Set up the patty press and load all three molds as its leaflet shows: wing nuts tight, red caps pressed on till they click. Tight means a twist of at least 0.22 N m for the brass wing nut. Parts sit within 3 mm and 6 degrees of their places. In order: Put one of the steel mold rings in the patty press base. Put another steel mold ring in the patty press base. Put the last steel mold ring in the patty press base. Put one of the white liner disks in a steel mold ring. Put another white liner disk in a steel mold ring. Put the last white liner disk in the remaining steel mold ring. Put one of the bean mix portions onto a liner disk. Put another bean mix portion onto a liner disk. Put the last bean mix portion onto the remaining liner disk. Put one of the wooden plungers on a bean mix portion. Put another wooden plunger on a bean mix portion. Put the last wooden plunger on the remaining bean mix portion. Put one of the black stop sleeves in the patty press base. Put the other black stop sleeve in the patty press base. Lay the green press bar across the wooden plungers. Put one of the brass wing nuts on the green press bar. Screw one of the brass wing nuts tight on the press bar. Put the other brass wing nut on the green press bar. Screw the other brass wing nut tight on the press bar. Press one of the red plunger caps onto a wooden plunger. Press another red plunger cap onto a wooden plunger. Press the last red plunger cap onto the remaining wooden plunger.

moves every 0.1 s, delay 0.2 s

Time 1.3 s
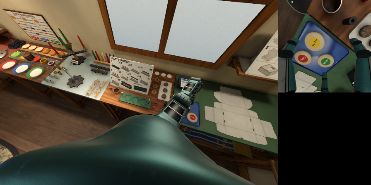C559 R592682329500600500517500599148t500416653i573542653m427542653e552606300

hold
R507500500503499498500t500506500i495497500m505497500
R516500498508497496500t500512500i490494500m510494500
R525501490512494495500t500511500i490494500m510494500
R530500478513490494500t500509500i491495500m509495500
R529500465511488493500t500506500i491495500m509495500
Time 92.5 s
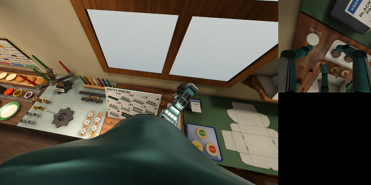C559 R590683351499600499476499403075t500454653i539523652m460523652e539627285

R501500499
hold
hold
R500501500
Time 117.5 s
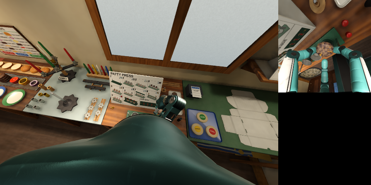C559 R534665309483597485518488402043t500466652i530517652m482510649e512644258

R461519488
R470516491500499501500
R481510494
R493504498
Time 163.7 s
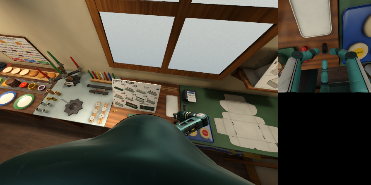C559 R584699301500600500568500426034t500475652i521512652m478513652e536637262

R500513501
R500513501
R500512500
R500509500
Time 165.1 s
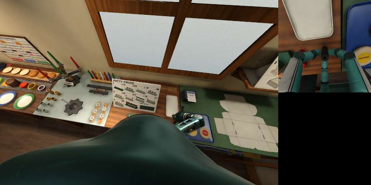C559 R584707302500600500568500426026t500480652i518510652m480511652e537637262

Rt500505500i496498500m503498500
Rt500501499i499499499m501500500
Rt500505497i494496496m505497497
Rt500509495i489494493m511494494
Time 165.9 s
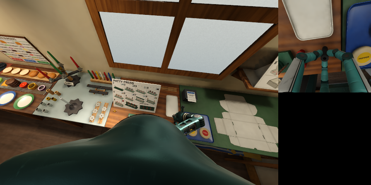C559 R584707302500600500568500426016t500485652i514508651m484509651e537637262

R484476498500504500500
R474471497500507500500
R467469496500509500500
R464469496499509501500
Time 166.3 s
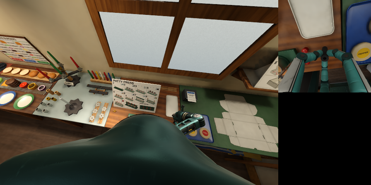C559 R579699301500600500564500423016t500486652i514508652m484509651e528640259

R463469496499509501500
R462470496500510500500
R462474496500510500500
R461478496500510501500
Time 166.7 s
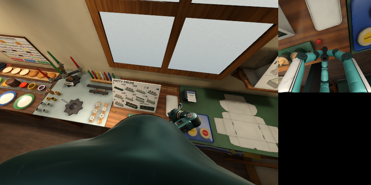C559 R565687300500600500554499416016t500486652i514508652m484509651e518643255

R464484496500510501500
R471492496500508501500
R481498498500505501500
R492500499
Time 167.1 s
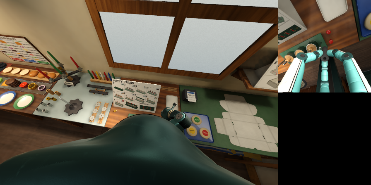C559 R547676298501600500539500408016t500486652i514508652m484509651e503645247

hold
hold
hold
hold
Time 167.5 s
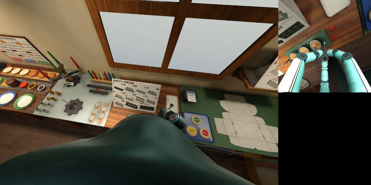C559 R544676297500600500536500407016t500486652i514508652m484509651e501645246

hold
hold
R502505504
R505509507
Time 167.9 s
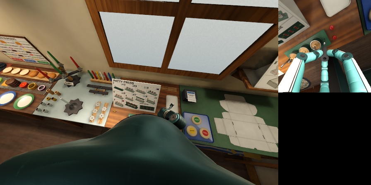C559 R544676297500600500536500407016t500486652i514508652m484509651e501645246

R504510506
R502510503
R500509501501500500500
R500507500
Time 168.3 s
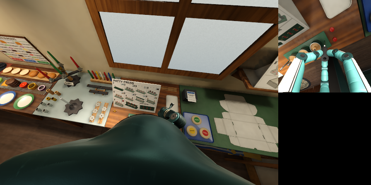C559 R545680299500600500536500407016t500486652i514508652m484509651e502645246

R500504500
hold
hold
R500513500
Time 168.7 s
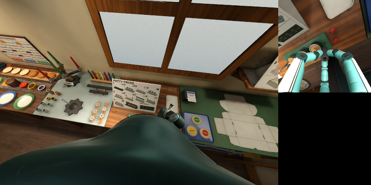C559 R545682300500600501536501407016t500486652i514508652m484509651e501645246

R500527500
R500533500
R500533500
R500530500
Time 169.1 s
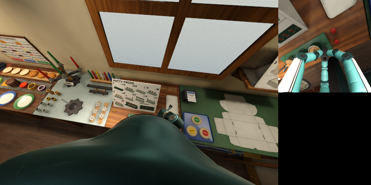C559 R545690300499600500536501407016t500486652i514508652m484509651e499645244

R500524500
R500513500
hold
hold
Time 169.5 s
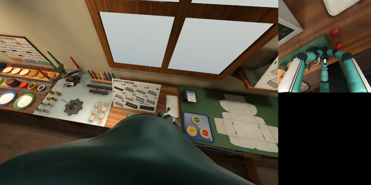C559 R545702300499600500536500407016t500486652i514508652m484509651e499645244

Rt500507496i491495495m509494495
R500500500t500503499i497498499m503498499
Rt500499500i501500500m499500500
Rt500499500i501501500m499501500
Rt500498500i501501500m499501500
Rt500498500i502501500m498501500
Rt500493500i505503500m495503500
Rt500492500i506503500m494503500
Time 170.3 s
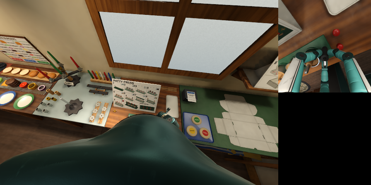C559 R545702300500600501536501407021t500483652i516509652m482510652e499645244

Rm496502500
Rm500500501
R500498500
R500489500
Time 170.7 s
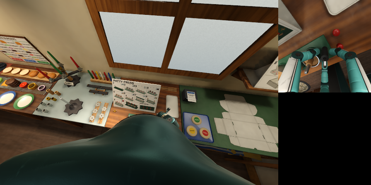C559 R545702300500600501536501407034t500475652i521512652m477513652e499645244

R500478500
R500471501
R501470502500499501500
R505476509499496501500
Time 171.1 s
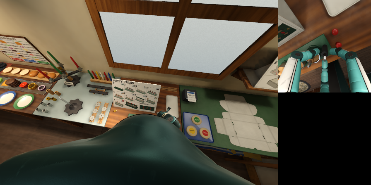C559 R545696300500600501536501407034t500475652i522512652m478512653e499645244

R511485517499492501500
R518495527499487502500
R522504532499485502500
R521507531499486502500
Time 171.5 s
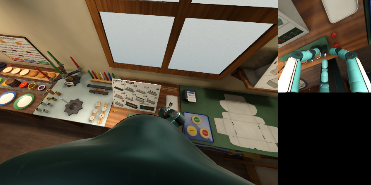C559 R549687305499600500544500410034t500475652i522512652m478512653e505645249

R517506526499488502500
R510503514500493501500
R503501504
hold
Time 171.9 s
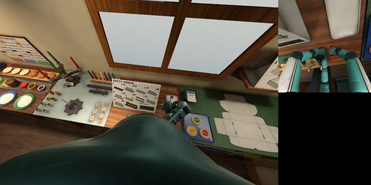C559 R557690317496600497562500421034t500475652i522512652m478512653e520642262

hold
B504500500
B515500500
B529500500
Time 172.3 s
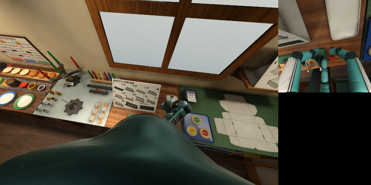C559 R557690318496600498562501421034t500475652i522512652m478512653e521642263

B542500500
B552500500
B556500500
B553500500
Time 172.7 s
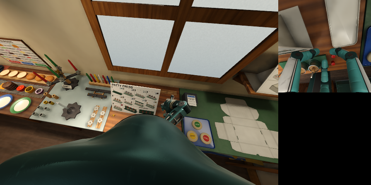C559 R557689318496600498561501421034t500475652i522512652m478512653e521642263

B546500500
B535500500
B522500500
hold
